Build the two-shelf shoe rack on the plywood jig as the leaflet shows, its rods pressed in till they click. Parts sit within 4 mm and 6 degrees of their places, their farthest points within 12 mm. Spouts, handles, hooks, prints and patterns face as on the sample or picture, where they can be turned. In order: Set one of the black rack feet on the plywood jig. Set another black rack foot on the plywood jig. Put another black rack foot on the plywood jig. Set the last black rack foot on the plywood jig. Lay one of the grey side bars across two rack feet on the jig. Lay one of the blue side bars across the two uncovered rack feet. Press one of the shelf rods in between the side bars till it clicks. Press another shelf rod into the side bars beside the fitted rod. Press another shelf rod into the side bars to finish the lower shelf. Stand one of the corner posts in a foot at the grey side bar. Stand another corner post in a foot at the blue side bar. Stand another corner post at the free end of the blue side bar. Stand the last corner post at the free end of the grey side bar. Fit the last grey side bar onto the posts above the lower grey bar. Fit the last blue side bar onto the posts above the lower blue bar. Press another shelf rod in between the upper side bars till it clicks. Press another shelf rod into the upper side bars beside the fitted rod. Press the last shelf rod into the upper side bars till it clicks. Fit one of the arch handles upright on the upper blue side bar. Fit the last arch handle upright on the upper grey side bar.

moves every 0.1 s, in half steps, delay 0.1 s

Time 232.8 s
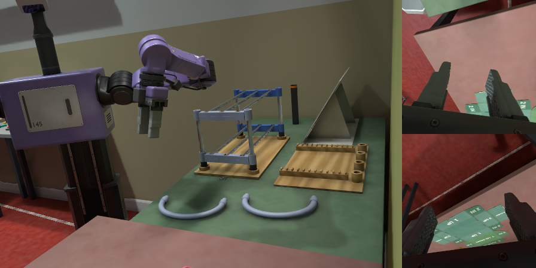C515 R301543471524592469581500559094e233530540 L464561478478597491556505417050e499531560

L621576512509538488500
L622576510508538486500
L621576512506538487500
L621576512504538486500
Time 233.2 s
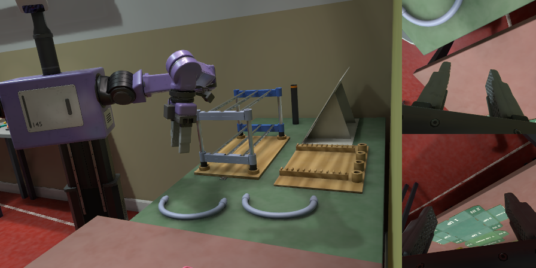C515 R301543471524592469581500559094e233530540 L484574480483599500537506407050e499535562

L620576514504538486500
L620574514502538486500
L620574514499538487500
L620576516499540489500
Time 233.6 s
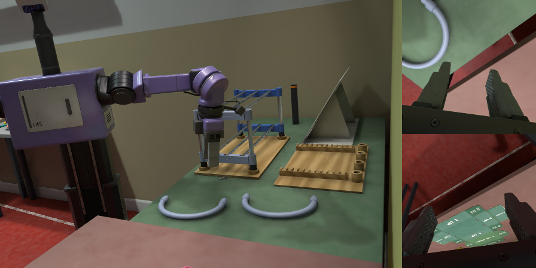C515 R300543471524592469581500559094e233530540 L501585482489599504519506402050e499536563

L620576516497540489500
L619576518495542488500
L619576518494540490500
L617576520492540492500
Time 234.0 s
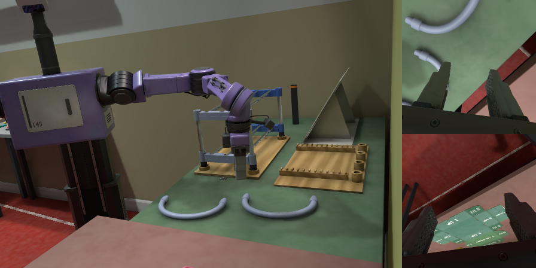C515 R301543471524592469581500559094e233530540 L523599485496600505493504400050e499536562

L613574518491538494500
L597566516491534494500
L577552513493526494500
L550532507495516495500
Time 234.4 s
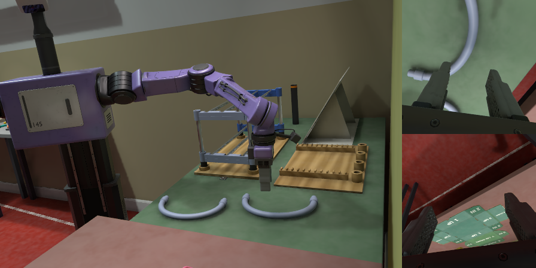C515 R301543471523592469581500559094e233530540 L540611489499600501473501404050e498533557

hold
hold
hold
hold
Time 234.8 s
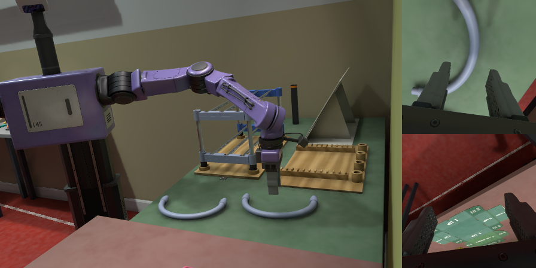C515 R301543471523592469581500559094e233530540 L543613489500600500470500405050e498532555

hold
L495524495500500500497
L492550490
L492576490500502500500
L494586490
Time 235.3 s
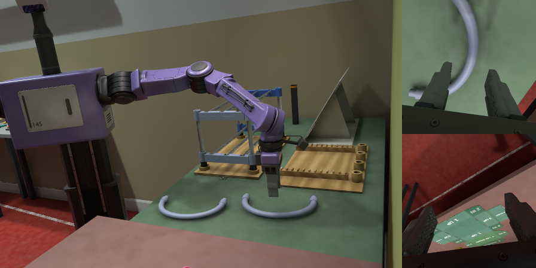C515 R301543471523592469581500559094e233530540 L542618488500600500470500405047e497531550

L495584495
L499574498
L500556500
L500542500
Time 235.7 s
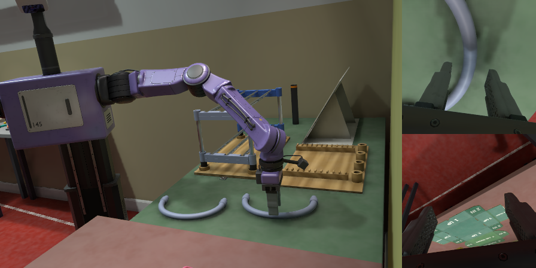C515 R301543471523592469581500559094e233530540 L542630487500600500469500405047e496533544

hold
L500512500
hold
hold
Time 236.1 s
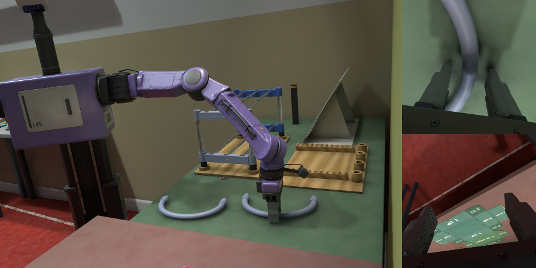C515 R301543471523592469581500559094e233530540 L542635487500600500469500405047e495536540

hold
L500500500500500500460
L500500500500500500460
L500500500500500500462
hold
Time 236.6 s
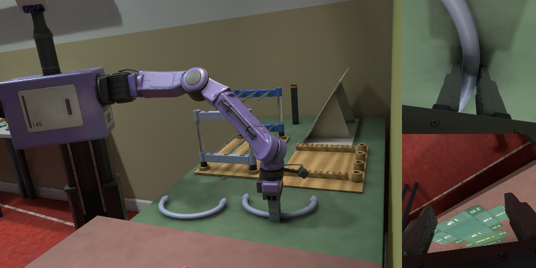C515 R301543471523592469581500559094e233530540 L542636487500600500469500405021e495536540

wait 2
L500474500
L500446500
L500414500
L499392502
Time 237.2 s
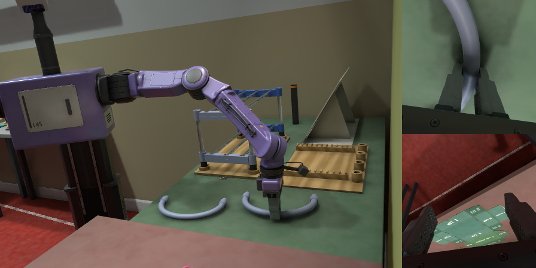C515 R301543471523592469581500559094e233530540 L542631487500600500469500405021e496533545

L501378502499500502500
L502372501
L502370501
L502368501
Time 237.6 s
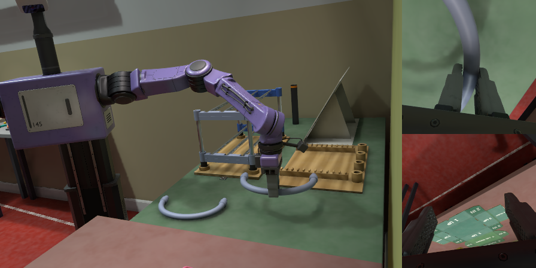C515 R301543471524592469581500559094e233530540 L542611487500600499469499405021e498531555

L501366502
L501366502
L499366504
L499366504
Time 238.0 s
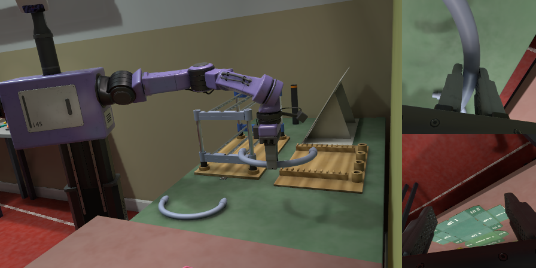C515 R301543471523592469581500559094e233530540 L542592487499600499469499405021e499532559

L497366503
L498366501e497464481
L496368501e494454476
L494372498e488446476
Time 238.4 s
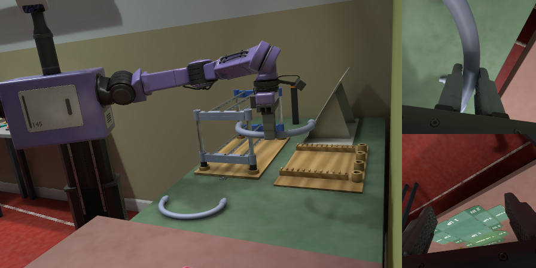C515 R301543471523592469581500559094e233530540 L542567488500600499469499405021e498527557

L496390499e488444474
L498412499
L500446500
L501472498
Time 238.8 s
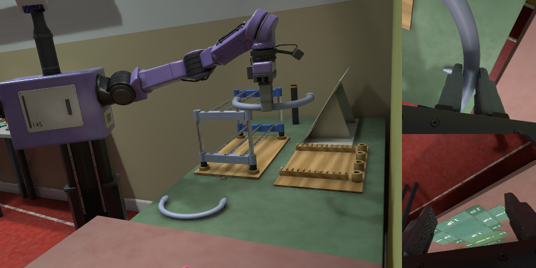C515 R300543471523592469581500559094e233530540 L542551487499600499469499405021e497520554

hold
hold
hold
L498500501501500498500
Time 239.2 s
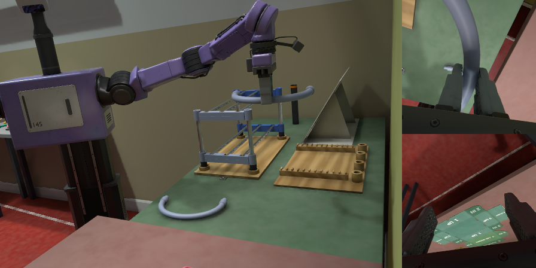C515 R301543471523592469581500559094e233530540 L542547487499600499469499405021e496518553

hold
hold
hold
B500500502
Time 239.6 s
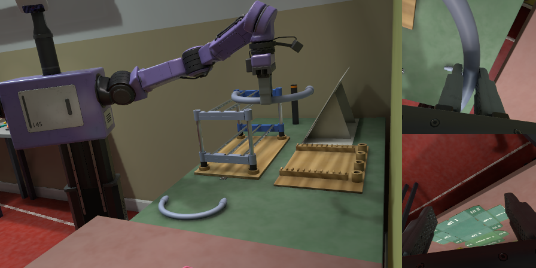C515 R301543471523592469581500559094e233530540 L542547487500600499469500405021e496518553

L500498500 B500500508
B500500517
B500500528
L503500503 B500500537
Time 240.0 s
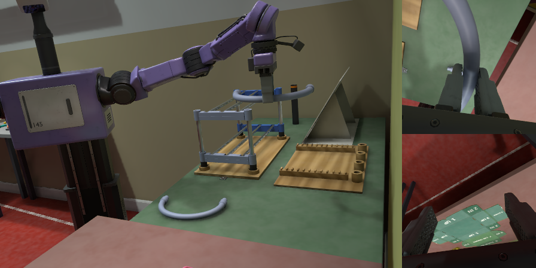C515 R305543468525592470578500563094e235530534 L546547495500600500473500404021e497518559

R504500501 B500500545
L503500505 B500500551
R502500501 B500500558
B500500565
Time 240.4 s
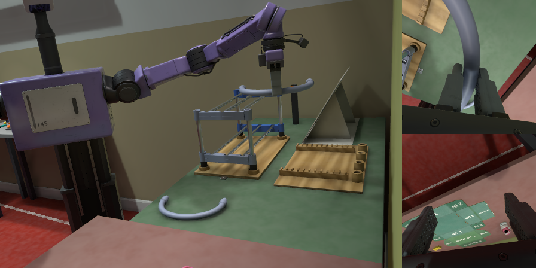C515 R321543462529592473569500572094e241530521 L555547520500600500486500401021e499518574

R500498500 B500500570
B499500574
B499500578
L499498504 B500500581
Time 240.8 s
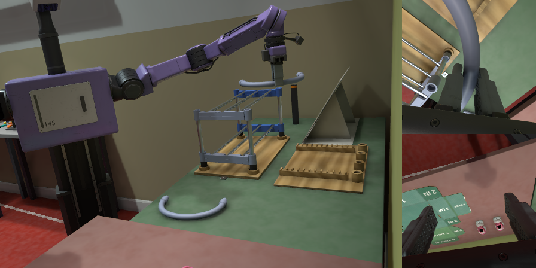C515 R347543455534592480552500585094e256530496 L564547562500600500507500400021e497518602

R499500502 B500500582
B500500582
B500500581
B500500579
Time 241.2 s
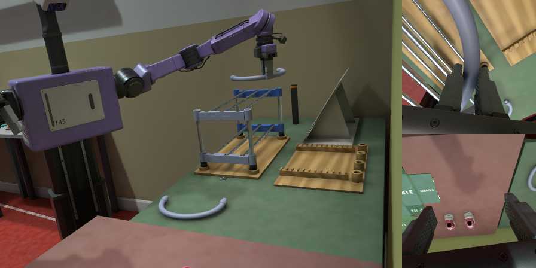C515 R382543455538592490527500596094e286530467 L561547618500600500535500406021e484518641

B499500576
B499500573
B500500568
B500500562
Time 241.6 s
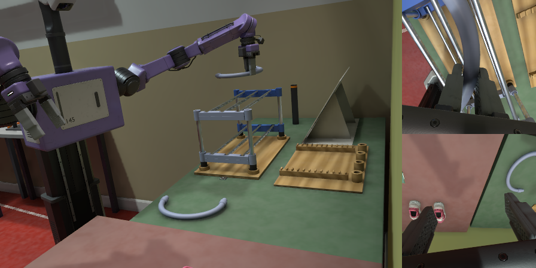C515 R406543461539592497507500600094e306530456 L550547656500600500552499415021e472518661

B500500555
R499500498 L501498496 B500500547
B500500539
B500500531
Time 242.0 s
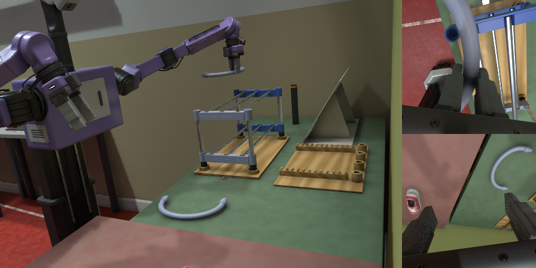C515 R424543470539592504491500600094e328530448 L536547684501600500565499424021e457518678

R497500497 B500500523
L501498496 B500500513
L502498494
hold
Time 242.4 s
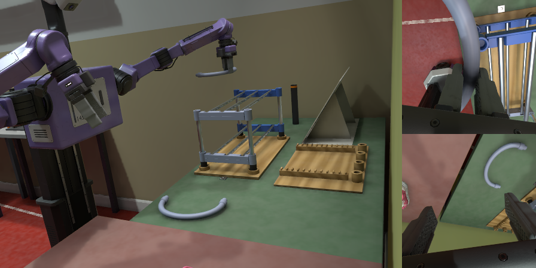C515 R430543473539592506486500599094e338530446 L529547694501600500569499428021e450518684

hold
hold
hold
L510492494494486492500
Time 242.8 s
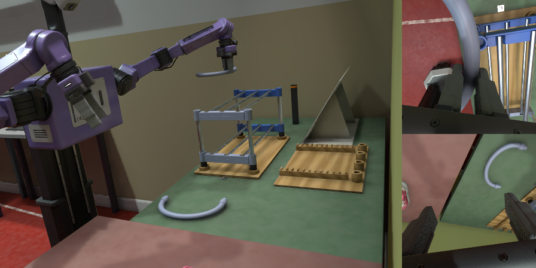C515 R430543473539592506486500599094e338530446 L530547693500600500569500428021e450518684

L524484488489470480500
L546470477486456469500
L564460470486446461500
L576454465487442457500
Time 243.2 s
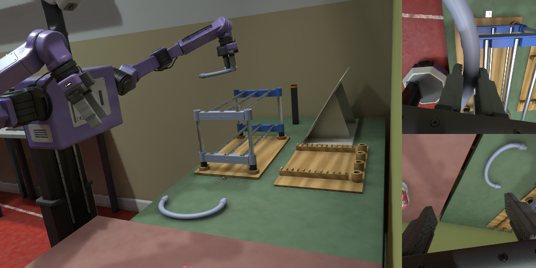C515 R430543473539592506486500599094e338530446 L536544690515599495582484445021e449518685

L578456465490440454500e496510505
L572464470492440452500e491524512
L565470474493440450500e491536516
L557476480495440449500
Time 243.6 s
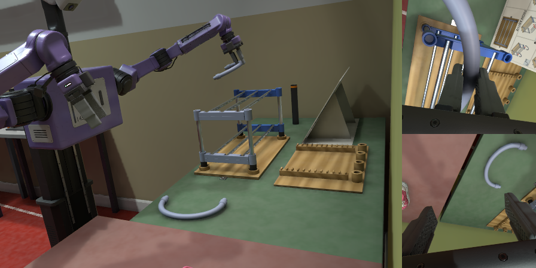C515 R430543473539592506486500599094e338530446 L548537685542591500588459477021e448521686

L550480485497440449500
L544484489500442448500
L538488492502444447500
L533490494507444446500
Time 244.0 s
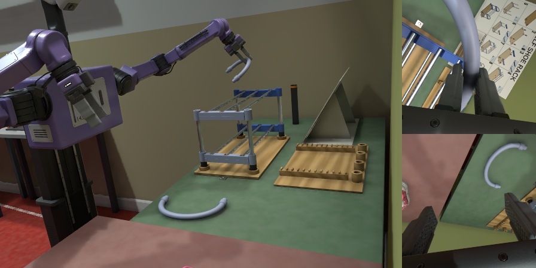C515 R430543473539592506486500599094e338530446 L556535683562577516578437503021e446525688

L526492497510446447500
L521492499516446448500
L518494501519446451500
L514494502521448454500
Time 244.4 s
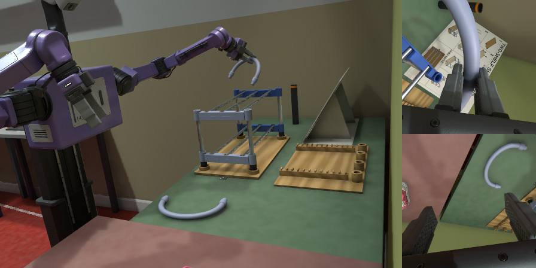C515 R430543473539592506486500599094e338530446 L560534683572552546548415520021e446529689

L510496501522450456500
L506496502526452459500
L503498503529454462500
L501498502530456465500
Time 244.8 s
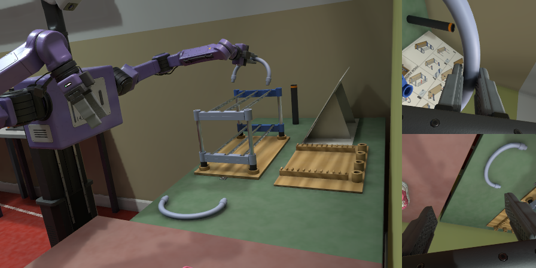C515 R430543473539592506486500599094e338530446 L562533683566529569524405518021e450524685

L501502502532458467500
L500508500531462471500
L498514499527466476500
L499512498518478486500
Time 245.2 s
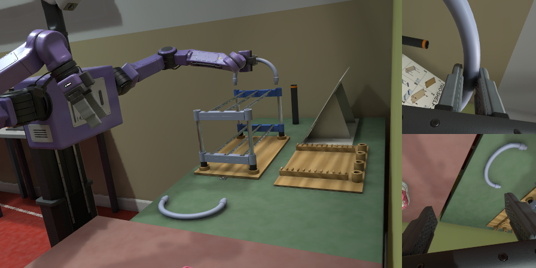C515 R430543473539592506486500599094e338530446 L562535684549502587501400501021e461518673

hold
hold
hold
L498500501501500498500
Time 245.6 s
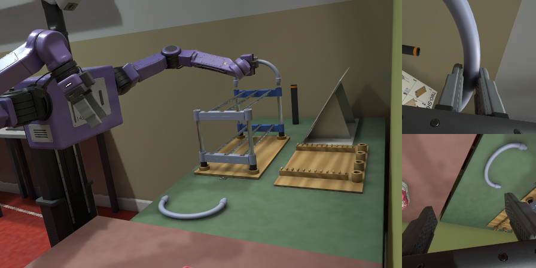C515 R430543473539592506486500599094e338530446 L562536684544497590499400497021e464518670

L498500499
hold
hold
L500512500
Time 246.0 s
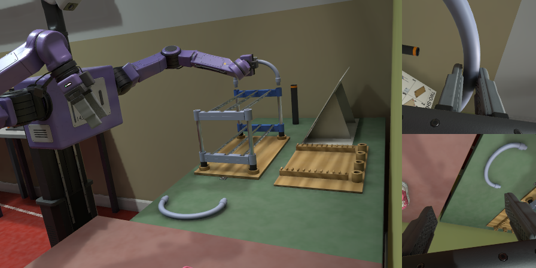C515 R430543473539592506486500599094e338530446 L562536684544497590498400497021e464518670

L498524499
L500532500
L500534500
L500530500
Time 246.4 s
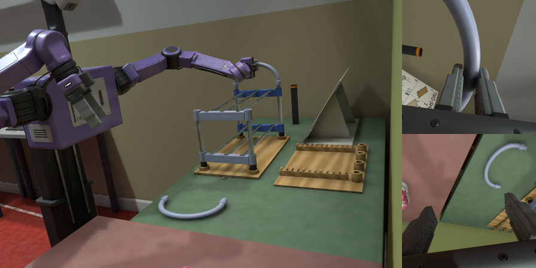C515 R430543473539592506486500599094e338530446 L562540684544496590498400497021e465519669

L500528500
L502526501
L503524503498498501500
hold
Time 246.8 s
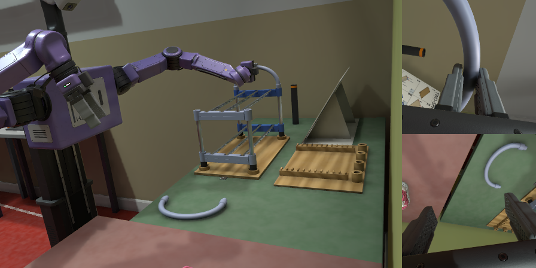C515 R430543473539592506486500599094e337530446 L562543683544495589497400496021e466519668

hold
hold
hold
L502508501498500501500
L500500500500500500500
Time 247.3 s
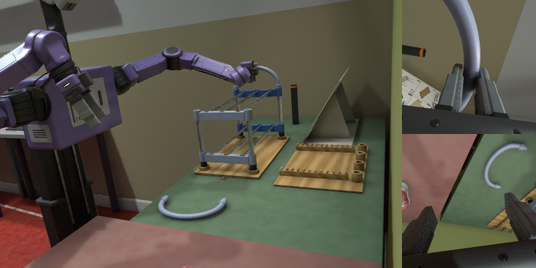C515 R430543473539592506486500599094e337530446 L562543683544495590497400496021e466519668

hold
L500500500500500500516
hold
L498498499
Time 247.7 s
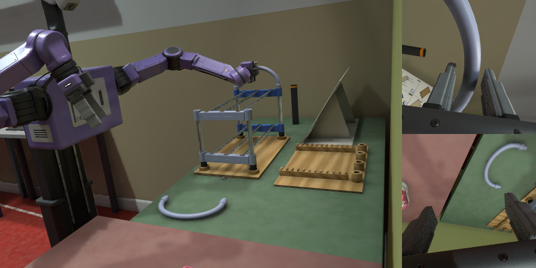C515 R430543473539592506486500599094e338530446 L562543683544495590497400496037e465519668

hold
L497498495
L487500474
L475504448498500501513e502504499
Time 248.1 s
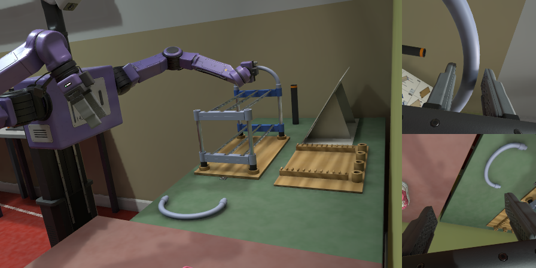C515 R430543473539592506486500599094e338530446 L561543682544495590497400496037e465519668

L464506426485498508500
L459510414472496513500
L453508400464496517500
L449508384462496519500
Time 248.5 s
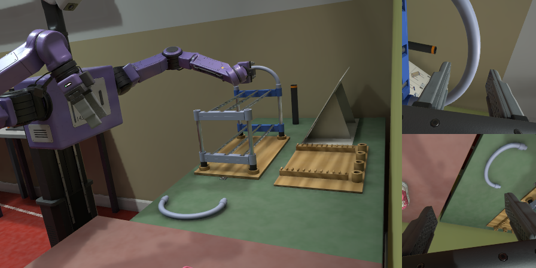C515 R430543473539592506486500599094e338530446 L556544671543506590502400506050e465519668

L443504375464496519500e513474466
L443502368467498516500e515458452
L441504366469498514500e512434435
L439504365472498513500e504410416
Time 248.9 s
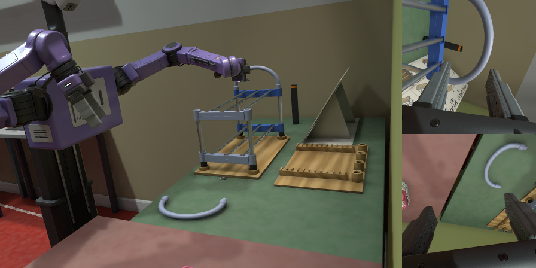C515 R430543473539592506486500599094e338530446 L546545647540531586512405528050e468511660

L434504368474496513500e498408408
L432506369474494512500e495422412
L431510371474494512500e495442418
L431516371472496513500e496456422
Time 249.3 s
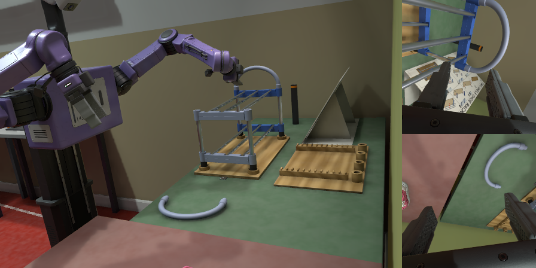C515 R430543473539592506486500599094e338530446 L535546625536545581518411542050e467498646

L431522371472496513500e495468426
L431528371470498512500e497476429
L430534371470496512500e498484431
L430540371469496514500e500492434
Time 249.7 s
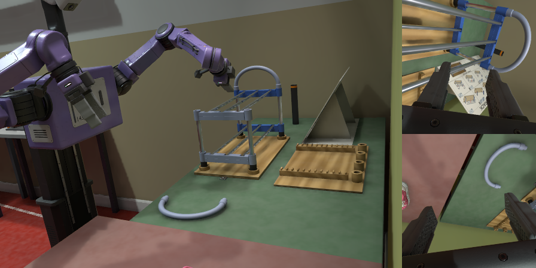C515 R430543473539592506486500599094e338530446 L524550604532560573523420556050e467493634

L429546373469496514500e502500438
L431550373467498514500e506508441
L430554375467498514500e507514446
L430558375467498514500e508520446
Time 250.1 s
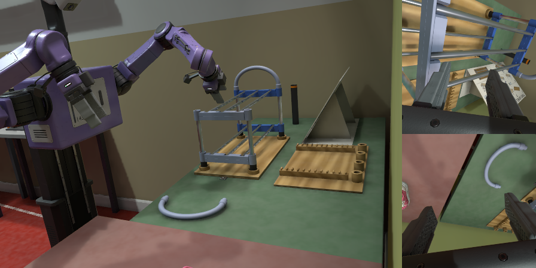C515 R430543473539592506486500599094e338530446 L512558583525574562528433569050e467494624

L432562378467496514500e510526447
L432566378468496512500e510532447
L436568379468496512500e510538447
L437572381468498512500e510542447
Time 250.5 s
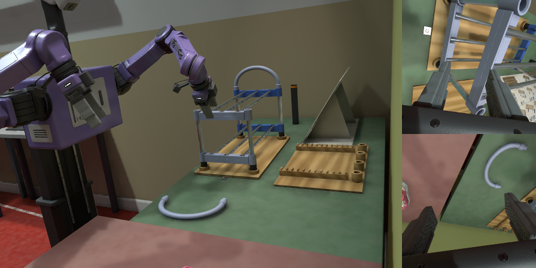C515 R430543473539592506486500599094e338530446 L502567565519584550530446579050e468497617

L439574382470498512500e508546446
L439576382470498511500e507550444
L439578382470498511500e504554439
L439578382470498511500e501558442
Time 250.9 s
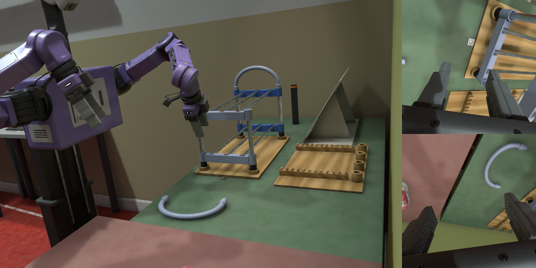C515 R430543473539592506486500599094e338530446 L492580546513593536532462587050e470505607

L440580384473498509500e496560439
L442582385473498509500e492564438
L444582385473498509500e486566436
L446584386473498509500e482572437
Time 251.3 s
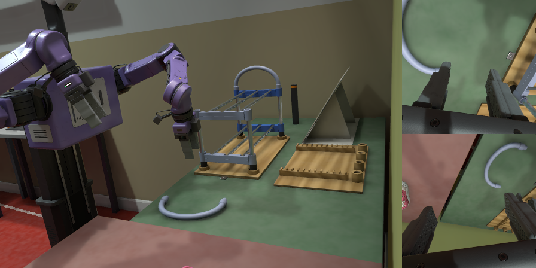C515 R430543473539592506486500599094e338530446 L482593527507597522532477592050e469514596

L448584386473498507500
L449582391475498508500
L456572405476498506500
L465558422478498506500
